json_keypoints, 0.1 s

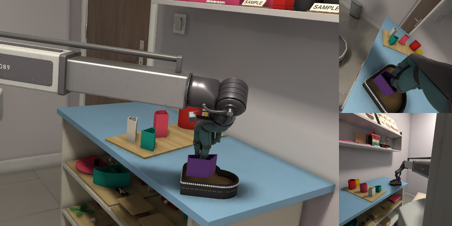R 738 39 96, 0 6 -100, -31 95 6, 0, tips 15 42 121, 24 55 121, 6 55 122, -8 29 64, -17 31 56. Base. Camera 691 -989 490, -5 96 -27, 99 7 8
{"arm": {"points": [738.7, 31.4, 215.9, 741.4, 29.2, 95.5, 735.2, 48.2, 96.7], "thumb": [14.6, 41.9, 121.3], "index": [23.7, 54.9, 121.0], "middle": [5.7, 55.2, 122.2], "ring": [-8.0, 28.9, 64.0], "little": [-17.1, 31.3, 56.2]}, "base": [0.0, 0.0, 0.000]}

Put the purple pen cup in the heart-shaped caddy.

{"arm": {"points": [738.5, 32.8, 214.8, 741.1, 29.3, 94.5, 735.0, 48.7, 95.5], "thumb": [15.9, 55.0, 116.0], "index": [21.7, 48.2, 119.2], "middle": [5.3, 48.7, 119.3], "ring": [-8.4, 29.1, 62.9], "little": [-16.4, 30.9, 57.0]}, "base": [0.0, -0.2, 0.000]}
